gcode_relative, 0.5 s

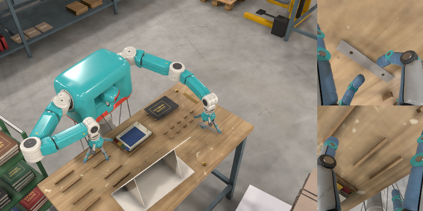R 299 -274 92, 2 0 -100, -100 4 -2, 126, tips 0 -73 123, 95 0 110, 0 72 124, -96 0 109. L 628 298 23, -1 -1 -100, -6 -100 1, 32, tips 0 23 111, 94 0 110, 0 -22 111, -93 0 111. Base. Camera 1271 -842 1494, -47 53 -71, 77 64 -4

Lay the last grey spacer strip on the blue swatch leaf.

T2 G91 G1 X2.5 Y4.9 Z-22.1 A0.1 B-0.1 C2.4 S32.6
